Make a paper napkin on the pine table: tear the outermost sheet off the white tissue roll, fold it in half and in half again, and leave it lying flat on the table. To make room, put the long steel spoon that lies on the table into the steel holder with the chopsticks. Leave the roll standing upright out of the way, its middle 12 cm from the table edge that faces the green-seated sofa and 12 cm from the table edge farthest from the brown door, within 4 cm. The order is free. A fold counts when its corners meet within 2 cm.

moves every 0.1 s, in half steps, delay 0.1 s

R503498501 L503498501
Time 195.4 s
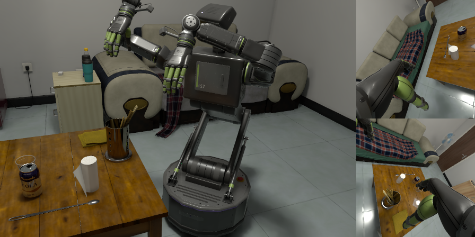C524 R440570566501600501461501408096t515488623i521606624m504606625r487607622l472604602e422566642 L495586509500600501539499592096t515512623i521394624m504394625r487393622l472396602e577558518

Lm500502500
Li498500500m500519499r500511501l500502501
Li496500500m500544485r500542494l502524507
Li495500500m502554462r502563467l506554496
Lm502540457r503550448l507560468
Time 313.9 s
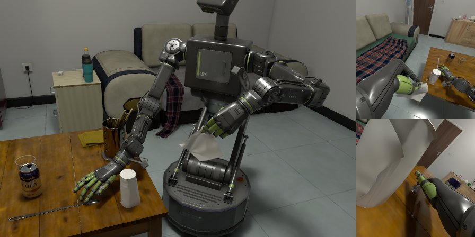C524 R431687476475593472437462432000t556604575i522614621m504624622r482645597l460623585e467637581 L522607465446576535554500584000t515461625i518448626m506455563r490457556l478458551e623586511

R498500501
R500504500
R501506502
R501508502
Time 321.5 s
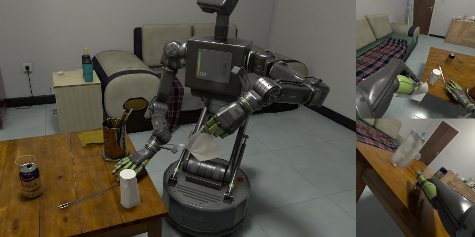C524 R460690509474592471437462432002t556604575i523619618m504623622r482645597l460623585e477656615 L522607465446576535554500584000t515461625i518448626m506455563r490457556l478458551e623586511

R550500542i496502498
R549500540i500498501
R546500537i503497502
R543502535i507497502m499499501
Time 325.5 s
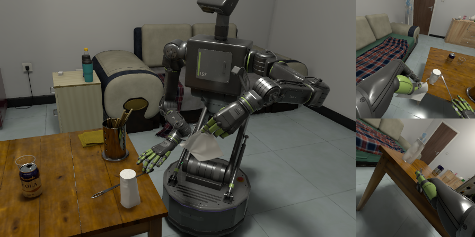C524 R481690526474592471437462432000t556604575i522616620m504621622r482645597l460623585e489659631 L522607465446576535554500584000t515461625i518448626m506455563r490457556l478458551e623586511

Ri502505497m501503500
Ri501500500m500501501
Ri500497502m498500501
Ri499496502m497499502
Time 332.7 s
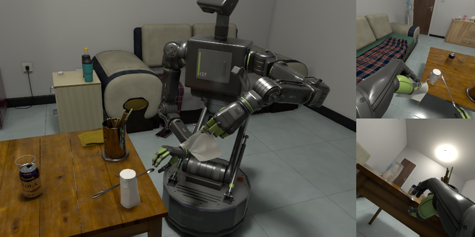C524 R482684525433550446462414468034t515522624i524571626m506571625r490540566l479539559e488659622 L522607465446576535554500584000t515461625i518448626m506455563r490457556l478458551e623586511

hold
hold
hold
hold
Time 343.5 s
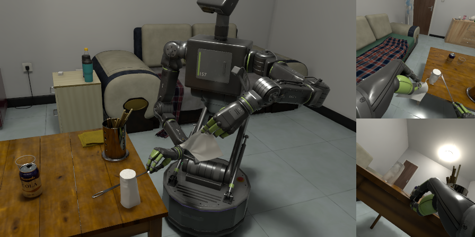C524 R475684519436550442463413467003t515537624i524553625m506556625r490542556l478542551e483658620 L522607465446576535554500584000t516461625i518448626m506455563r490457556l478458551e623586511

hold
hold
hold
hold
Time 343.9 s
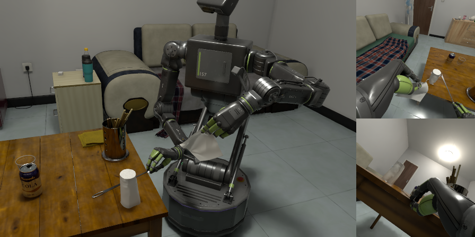C524 R475684519436550442463413467003t515537624i524553625m506556625r490542556l478542551e483658620 L522607465446576535554500584000t516461625i518448626m506455563r490457556l478458551e623586511

hold
hold
hold
R498494501
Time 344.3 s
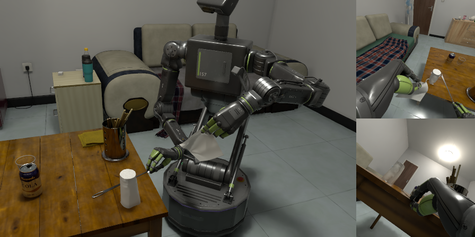C524 R475684519436550442463413467003t515537624i524553625m506556625r490542556l478542551e483658620 L522607465446576535554500584000t516461625i518448626m506455563r490457556l478458551e623586511

R498486501502500496500
R498474501504500495500
R496464500506498494500
R496454500507498493500
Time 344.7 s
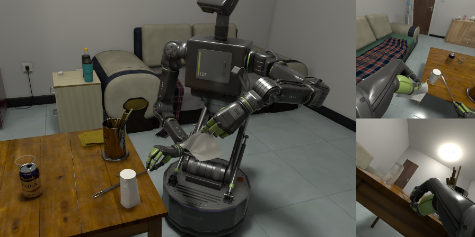C524 R475680519437552443461415465002t515537623i524553625m506555625r490542556l478542551e482658622 L522607465446576535554500584000t516461625i518448626m506455563r490457556l478458551e623586511

R496446500508500490500
R496438500508500490500e489498505
R491432501510500489500m500496499r500501500
R487426498511500488500
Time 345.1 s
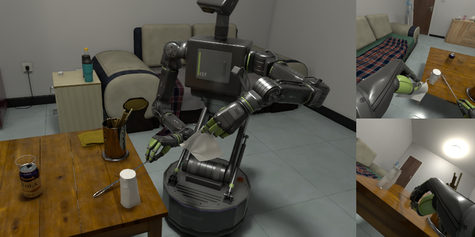C524 R474668519441560446456420460001t515537623i524553625m506555625r490542556l478542551e480658624 L522607465446576535554500584000t516461625i518448626m506455563r490457556l478458551e623586511

R486420497511498488500
R483418496511498488500
R479418497512500485500e477490463
R474418495512500485500e460484447
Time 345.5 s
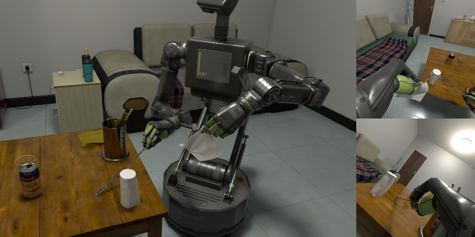C524 R471652518448570451449429452001t515538623i524552625m506555626r490543556l478542551e479657622 L522607465446576535554500584000t516461625i518448626m506455563r490457556l478458551e623586511

R471420495513498487500e470484443
R468424494515498486500e483484442
R464426492514498484500m500495498e474474436
R459428490514496484500e468466433
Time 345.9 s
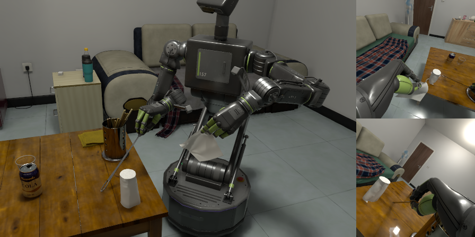C524 R465635516457580459442440445000t515539623i524552625m506555626r490543556l478542551e473654610 L522607465446576535554500584000t516461625i518448626m506455563r490457556l478458551e623586511

R454430491515496486500e472464432
R450436488517496485500e475460433
R445440487516496483500
R438446487516496483500
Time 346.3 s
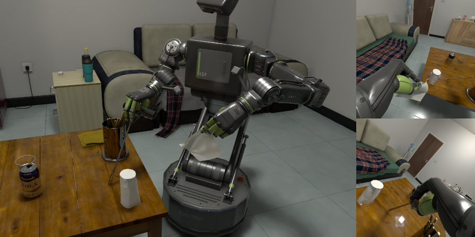C524 R455621514468589468437454437000t515539623i524552625m507554626r490543556l478542551e466646595 L522607465446576535554500584000t516461625i518448626m506455563r490457556l478458551e623586511

R435454486517496485500
R438464487515496486500
R444472490511498488500t501505499m499495497
R460480492509498492500
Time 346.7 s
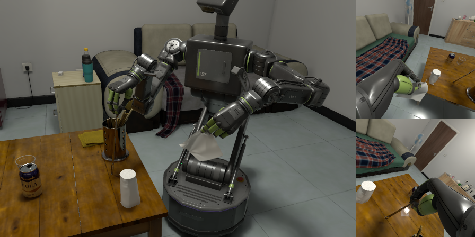C524 R441613511479595478435470431000t515539623i524553625m507554626r490543556l478542551e460635584 L522607465446576535554500584000t516461625i518448626m506455563r490457556l478458551e623586511

R474488495504498495500
R487494498501500497500
hold
hold
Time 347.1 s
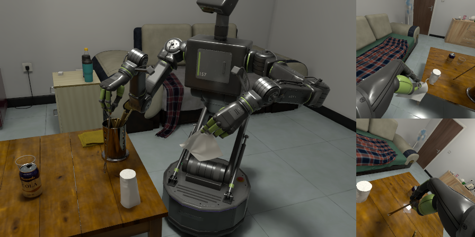C524 R437611510483597481434475429000t515539623i524553625m506554625r490543556l478542551e457631581 L522607465446576535554500584000t516461625i518448626m506455563r490457556l478458551e623586511

hold
hold
hold
hold
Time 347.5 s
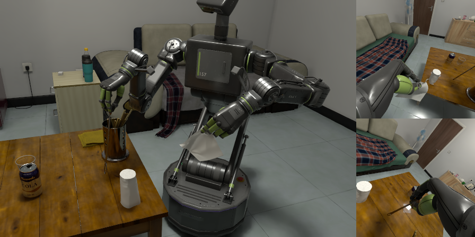C524 R437611510483597481434475429000t515539623i524553625m506554625r490543556l478542551e457631581 L522607465446576535554500584000t516461625i518448626m506455563r490457556l478458551e623586511

hold
hold
hold
hold
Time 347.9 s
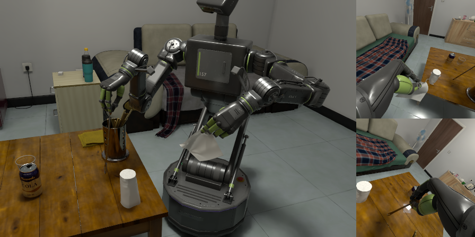C524 R437611510483597481434475429000t515539623i524553625m506554625r490543556l478542551e457631581 L522607465446576535554500584000t516461625i518448626m506455563r490457556l478458551e623586511

hold
hold
hold
hold
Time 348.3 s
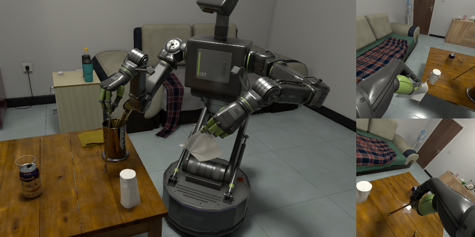C524 R437611510483597481434475429000t515539623i524553625m506554625r490543556l478542551e457631581 L522607465446576535554500584000t516461625i518448626m506455563r490457556l478458551e623586511

hold
hold
Rt499505498m500497498
hold
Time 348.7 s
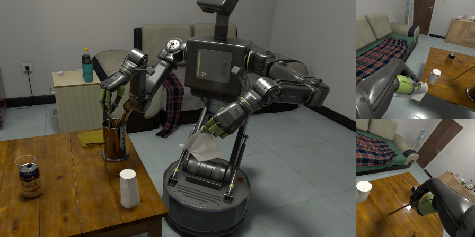C524 R437611510483597481434475429000t515539623i524553625m506554625r490543556l478542551e457631581 L522607465446576535554500584000t516461625i518448626m506455563r490457556l478458551e623586511

hold
hold
hold
hold
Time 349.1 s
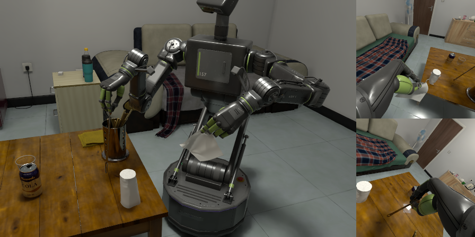C524 R437611510483597481434475429000t515539623i524553625m506554625r490543556l478542551e457631581 L522607465446576535554500584000t516461625i518448626m506455563r490457556l478458551e623586511

hold
hold
hold
hold
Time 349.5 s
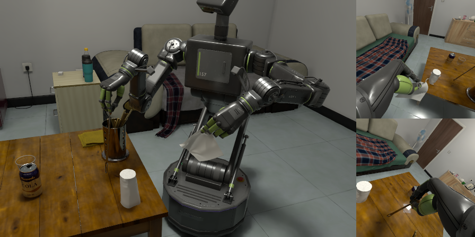C524 R437611510483597481434475429000t515539623i524553625m506554625r490543556l478542551e457631581 L522607465446576535554500584000t516461625i518448626m506455563r490457556l478458551e623586511

hold
hold
hold
hold
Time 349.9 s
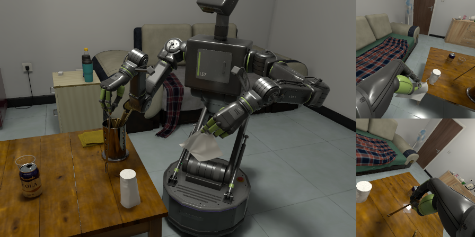C524 R437611510483597481434475429000t515539623i524553625m506554625r490543556l478542551e457631581 L522607465446576535554500584000t516461625i518448626m506455563r490457556l478458551e623586511

hold
hold
hold
hold
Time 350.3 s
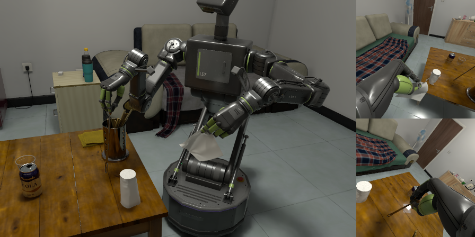C524 R437611510483597481434475429000t515539623i524553625m506554625r490543556l478542551e457631581 L522607465446576535554500584000t516461625i518448626m506455563r490457556l478458551e623586511

hold
hold
hold
hold
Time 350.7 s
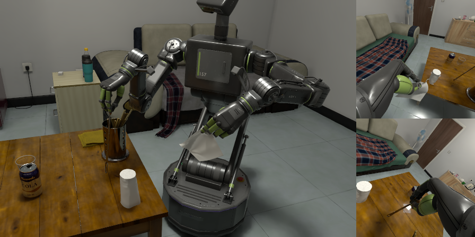C524 R437611510483597481434475429000t515539623i524553625m506554625r490543556l478542551e457631581 L522607465446576535554500584000t516461625i518448626m506455563r490457556l478458551e623586511

R499496503
R499490503t501505499i499495498m500496498e497492499 L499490503e499494498
R499480503e498482501 L499480503e499484498
R499470503e498472501 L499470503e499472498
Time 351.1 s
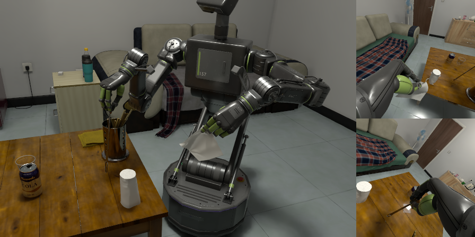C524 R437610510483597481434475429000t515539623i524552625m506554625r490543556l478542551e457630581 L522606465446576535554500584000t516461625i518448626m506455563r490457556l478458551e623586511

R501462502e500464500 L501462502e499464498
R501454502e501458497 L501454502e497460499
R499446503e499452494 L501446502e497456499
R499452503e498456497 L499452503e497458499
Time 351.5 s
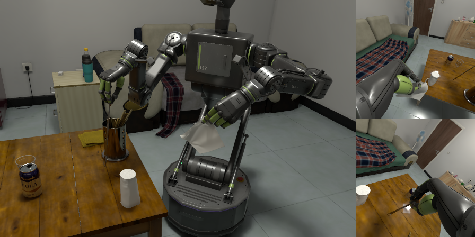C524 R437601510483597481434474429000t515539623i524552625m506554625r490543556l478542551e456623581 L522597465446576535554500584000t516461625i518448626m506455563r490457556l478458551e623578511

R499458503e499460498 L499458503e497460499
R499464503e500462500 L499462503e497464499
R499460503e500462500 L499460503e497464499
R501460502e500462500 L499460503e497462499
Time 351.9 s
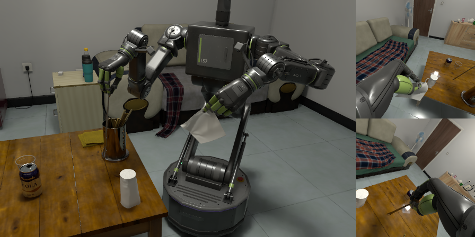C524 R436592510483597481434475429000t515539623i524552625m506554625r490543556l478542551e456613580 L522588465446576535554500584000t516461625i518448626m506455563r490457556l478458551e623569511

R501460502e502462499 L499462503e497462499
R499460503e502460499 L501458502e497462499
R499460503e500460500 L501458502e497462499
R501458502e499458498 L499458503e497462499
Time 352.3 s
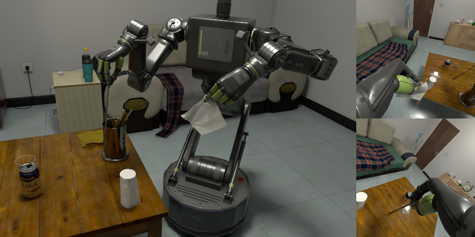C524 R437583510483597481434475429000t515539623i524552625m506554625r490543556l478542551e456605580 L522579465446576535554500584000t516461625i518448626m506455563r490457556l478458551e623560511

R501458502e500460500 L499460503e497462499
R499456503e500458500 L499458503e497460499
R499458503e500458500 L499458503e497458499
R499458503e500460500 L499458503e497460499
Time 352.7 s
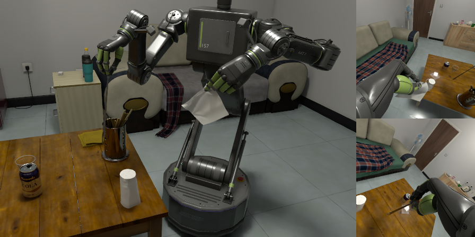C524 R437574510483597481434475429000t515539623i524552625m506554625r490543556l478542551e456596580 L522570465446576535554500584000t516461625i518448626m506455563r490457556l478458551e623552511

R499460503e502460499 L502458503e497462499
R499458503e502460499 L502458503e497462499
R501458502e500460500 L501458502e497460499
R501456502e499458498 L499456503e497460499
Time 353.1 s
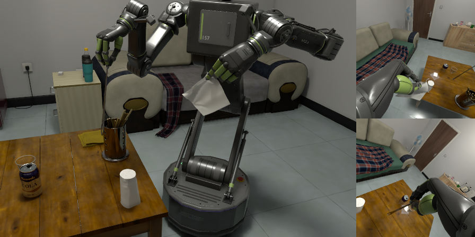C524 R437565510483597481434475429000t515539623i524552625m506554625r490543556l478542551e456587580 L522561465446576535554500584000t516461625i518448626m506455563r490457556l478458551e623543511

R499458503e500460500 L499458503e497460499
R499464503e501462502 L499462503e497462499
R499472503e503468508 L499470503e497466499
R500480504e503478505 L499482503e497478499
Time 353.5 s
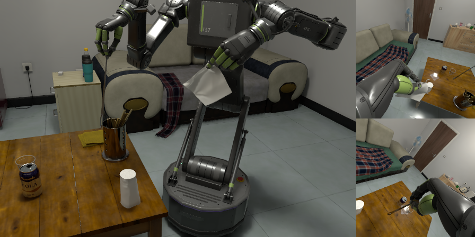C524 R437557510483597481434475429000t515539623i524552625m506554625r490543556l478542551e456578581 L522553465446576535554500584000t516461625i518448626m506455563r490457556l478458551e623534511

L501490502
hold
hold
hold
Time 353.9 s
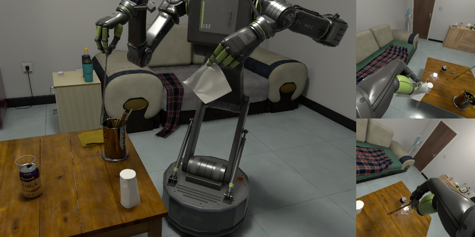C524 R437556510483597481434475429000t515539623i524552625m506554625r490543556l478542551e457576582 L522552464446576535554500584000t516461625i518448626m506455563r490457556l478458551e623531511

hold
hold
hold
hold
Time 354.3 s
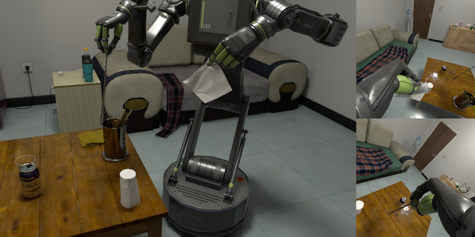C524 R437556510483597481434475429000t515539623i524552625m506554625r490543556l478542551e457576582 L522552464446576535554500584000t516461625i518448626m506455563r490457556l478458551e623531511

R496496509
R490496518502498499500
R481498530503496498500
R477498543503494498500
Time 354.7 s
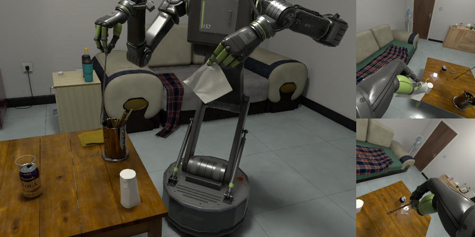C524 R435556512484597482435475428000t515539623i524552625m506554625r490543556l478542551e456576582 L522552464446576535554500584000t516461625i518448626m506455563r490457556l478458551e623531511

R472498553503494498500
R468498558503494498500
R469498559505492497500
R473500559505492497500
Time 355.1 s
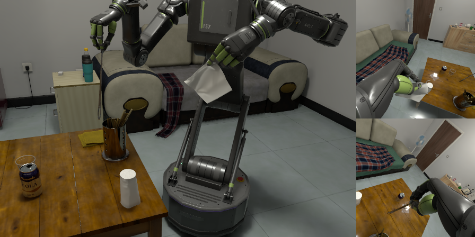C524 R429556523486598483438479425000t515539623i524552625m506554625r490543556l478542551e452578588 L522552465446576535554500584000t516461625i518448626m506455563r490457556l478458551e623531511

R486502558503494498500
R500504557503494498500
R510506555503494498500e486510534
R517508553503494498500e466502556
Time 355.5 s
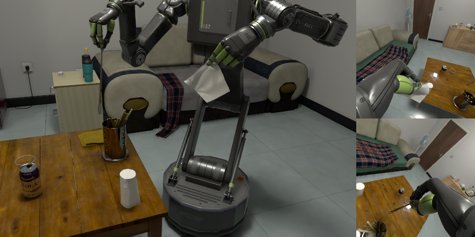C524 R427557536489598485442482421000t515539623i524552625m506554625r490543556l478542551e448580596 L522552465446576535554500584000t516461625i518448626m506455563r490457556l478458551e623531511

R519510554503494498500e458494569
R518508552503494498500t501507498e462492568
R520508547503496498500t501508497m500495498e474492556
R517506539503496498500t502510497i498494498m500494498e483494546
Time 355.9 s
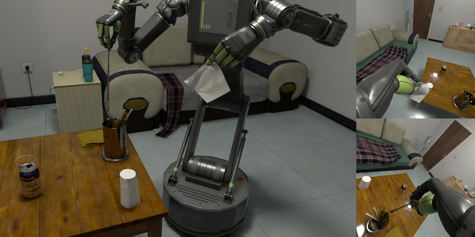C524 R431559547491599487445484418000t515539623i524552625m506554625r490543556l478542551e441580610 L522552465446576535554500584000t516461625i518448626m506455563r490457556l478458551e623531511

R512504528t501506498i499496498m500496498e488496533
R507502519502498499500e489496523
Rm499496498e493496511
Ri499496499
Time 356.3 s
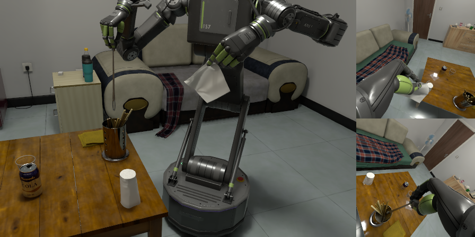C524 R433561552492599489446486417000t515539623i524552625m507554625r490543556l478542551e438579618 L522552465446577535554500584000t516461625i518448626m506455563r490457556l478458551e623531511

hold
hold
hold
hold
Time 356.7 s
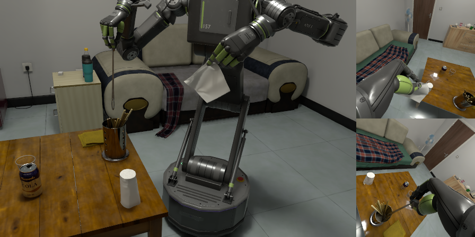C524 R433561552492599489446486417000t515539623i524552625m506554625r490543556l478542551e438579618 L522552465446576535554500584000t516461625i518448626m506455563r490457556l478458551e623531511

R504496502
hold
hold
hold
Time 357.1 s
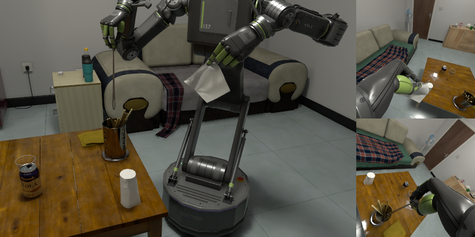C524 R434561552492599489446486417000t515539623i524552625m506554625r490543556l478542551e438579618 L522552465446577535554500584000t516461625i518448626m506455563r490457556l478458551e623531511

hold
hold
hold
hold
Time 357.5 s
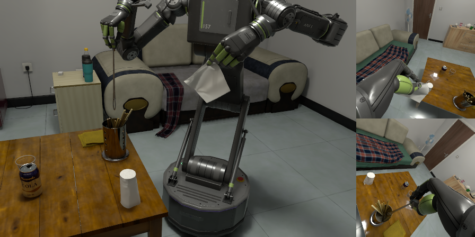C524 R434561552492599489446486417000t515539623i524552625m506554625r490543556l478542551e438579618 L522552465446577535554500584000t516461625i518448626m506455563r490457556l478458551e623531511

hold
hold
hold
hold
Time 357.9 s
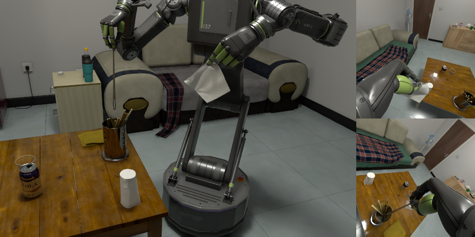C524 R434561552492599489446486417000t515539623i524552625m506554625r490543556l478542551e438579618 L522552465446577535554500584000t516461625i518448626m506455563r490457556l478458551e623531511

hold
hold
hold
hold
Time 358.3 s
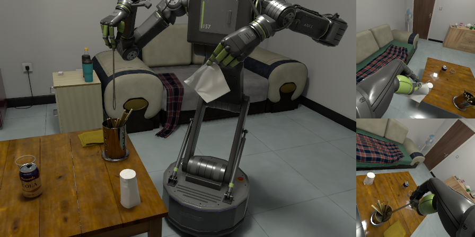C524 R434561552492599489446486417000t515539623i524552625m506554625r490543556l478542551e438579618 L522552465446577535554500584000t516461625i518448626m506455563r490457556l478458551e623531511

hold
hold
R504502502e498500508
R508508502e496498517
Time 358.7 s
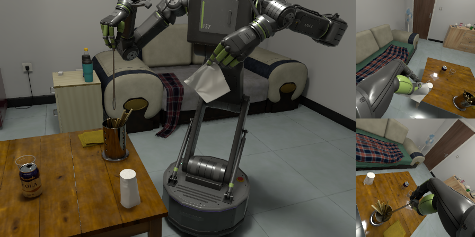C524 R434561552492599489446486417000t515539623i524552625m506554625r490543556l478542551e438579618 L522552465446577535554500584000t516461625i518448626m506455563r490457556l478458551e623531511

R514514500e491496524
R516518499e489494528
R513516499e491494524
R510510501e494494518
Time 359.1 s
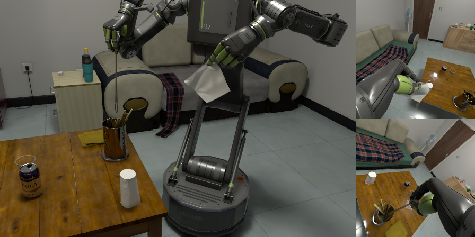C524 R436565552492599489446486417000t515539623i524552625m506554625r490543556l478542551e436578623 L522552465446577535554500584000t516461625i518448626m506455563r490457556l478458551e623531511

R506504501e496496509
hold
hold
hold
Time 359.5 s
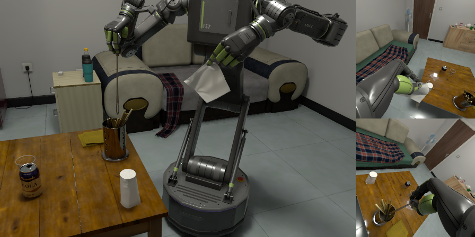C524 R437566552492599489446486417000t515539623i524552625m506554625r490543556l478542551e435577626 L522552465446577535554500584000t516461625i518448626m506455563r490457556l478458551e623531511

hold
R501502502 L502502503
R501510502e500514500 L502512503e497514499
R501524502e499528498 L501524502e497528499
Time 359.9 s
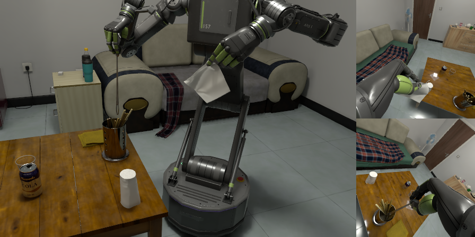C524 R437566552492599489446486417000t515539623i524552625m506554625r490543556l478542551e436577626 L522552465446576535554500584000t516461625i518448626m506455563r490457556l478458551e623531511

R502536503e499538498 L501536502e497538499
R502544503e502544503 L501544502e497544499
R501546502e503544505 L501546502e498546501
R501540502e501542502 L501540502e497542499
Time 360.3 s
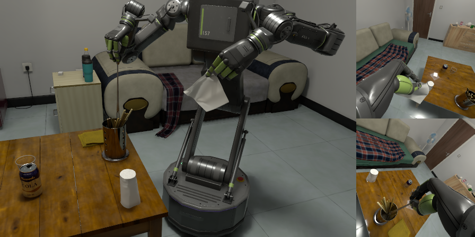C524 R437576552492599489446486417000t515539623i524552625m506554625r490543556l478542551e436585626 L522562465446577535554500584000t516461625i518448626m506455563r490457556l478458551e623539511

R501536502e499540498 L501538502e499540498
R501536502e499540498 L501538502e499540498
R501538502e500540500 L501538502e500540500
R501540502e501540502 L501538502e500540500
